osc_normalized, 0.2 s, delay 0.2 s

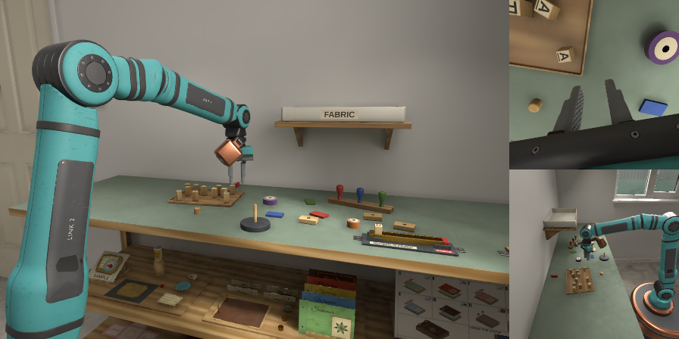R 700 -205 897, 0 -1 -100, 39 -92 1, 30. Base. Camera -366 -519 1163, 95 22 -20, 23 -97 -1

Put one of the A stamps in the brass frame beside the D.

[0.005, 0.001, -0.002, 0.000, 0.000, 0.000, 0.46, 0.000, 0.000, 0.000]
